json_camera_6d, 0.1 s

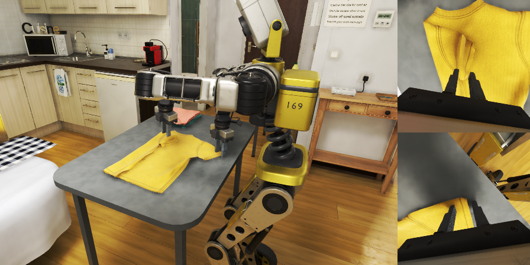R 97 88 1101, -3 91 41, 53 36 -77, 37. L -152 -1 1140, -6 83 56, 67 45 -59, 24. Base. Camera 545, 2 -91 -41
{"right": {"position": [0.097, 0.088, 1.101], "rotation": [0.850, -0.195, 0.490, 0.526, 0.362, -0.770], "gripper": 0.037}, "left": {"position": [-0.152, -0.001, 1.140], "rotation": [0.737, -0.345, 0.581, 0.673, 0.446, -0.590], "gripper": 0.024}, "base": [0.000, 0.000, 0.000]}

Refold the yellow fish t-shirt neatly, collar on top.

{"right": {"position": [0.097, 0.088, 1.101], "rotation": [0.850, -0.196, 0.490, 0.527, 0.361, -0.770], "gripper": 0.037}, "left": {"position": [-0.150, 0.000, 1.142], "rotation": [0.737, -0.343, 0.582, 0.674, 0.441, -0.593], "gripper": 0.024}, "base": [0.000, 0.000, 0.000]}
